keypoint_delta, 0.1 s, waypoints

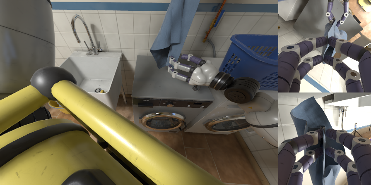R 213 332 509, -62 11 78, -78 0 -62, 0, tips 29 -11 236, 29 15 236, -29 13 236, -29 -13 236. L 208 -71 531, 12 98 17, -77 20 -61, 0, tips 30 20 233, 29 -5 233, -29 -17 234, -29 8 234. Camera 1395, 0 78 63, 100 0 0

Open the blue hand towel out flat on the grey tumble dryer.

R500499500497501496504501502t500530484i500460478m500461478r500539478 L501499500499500500499500500t499479490i500531482m500535483r500465480
